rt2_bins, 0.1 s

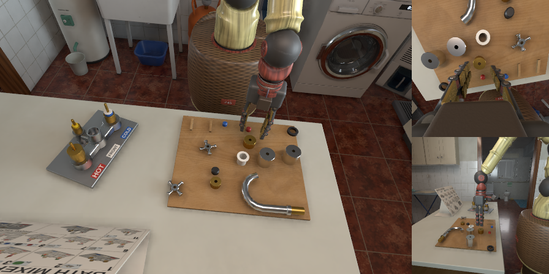R 459 58 95, 0 -1 -100, -20 -98 1, 49. Camera 952 -96 686, -60 1 -80, -5 100 5

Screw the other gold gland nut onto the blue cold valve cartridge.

0 128 129 125 128 128 128 160
